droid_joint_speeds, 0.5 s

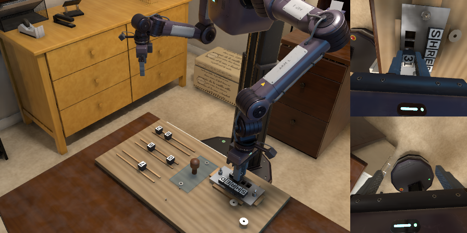R joints -2 0 -12 114 -2 -112 33, 417 -146 892, 0 0 -100, -34 -94 0, 110. L joints 58 95 -96 95 -52 -1 26, 291 544 823, 0 0 -100, 90 44 0, 25. Torso joints 782. Base. Camera 778 1218 1656, -28 -75 -60, -94 35 1

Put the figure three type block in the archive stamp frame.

[0.00, 0.00, 0.00, 0.00, 0.00, 0.00, 0.00, 0.00, -0.03, -0.05, -0.02, -0.05, 0.06, 0.00, 0.00, 0.83, 0.000, 0.000, 0.000, 0.000]
